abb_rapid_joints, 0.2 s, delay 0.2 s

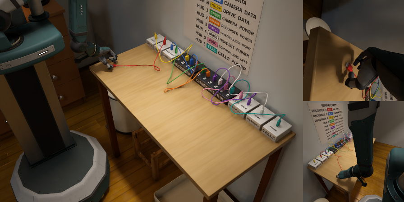R joints -93 63 130 -62 -49, 55 434 9, 44 37 -82, -64 76 0, 14, tips 17 26 106, 18 68 108, 6 44 74. Torso joints 699. Base. Camera 1197 -62 897, -62 38 -68, 56 83 -5
MoveAbsJ [-92.7,62.9,129.6,-61.7,-49.4], vmax, fine, tool0;
g_MoveTo 14.1;
Set_thumb [17.2,26.5,106.2];
Set_index [17.6,67.6,107.8];
Set_middle [6.3,43.6,74.0];
Set_torso [698.6];
Set_base [0.0,0.0,0.0];

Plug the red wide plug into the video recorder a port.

MoveAbsJ [-92.8,65.2,127.9,-62.5,-49.7], vmax, fine, tool0;
g_MoveTo 14.4;
Set_thumb [17.4,26.2,106.8];
Set_index [17.6,67.7,107.9];
Set_middle [6.3,43.7,74.0];
Set_base [0.1,0.0,0.0];
